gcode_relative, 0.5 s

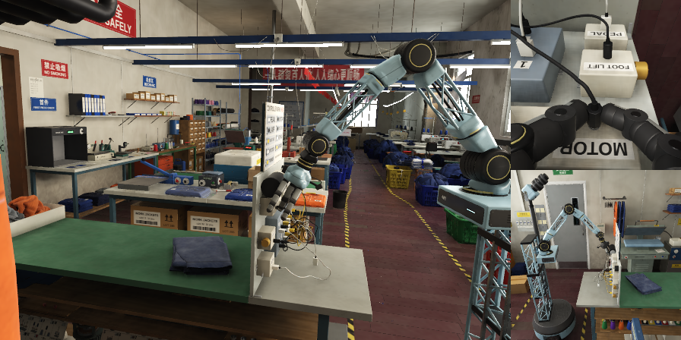R 826 16 344, 41 -8 -91, 21 98 1, 9, tips 0 -19 176, 30 95 176, 0 14 176, -30 95 176. Base. Camera 876 1412 702, 4 -99 -15, -100 -5 3

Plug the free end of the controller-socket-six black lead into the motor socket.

G91 G1 X6.0 Y-0.9 Z0.0 A0.0 B0.0 C0.0 S0.0
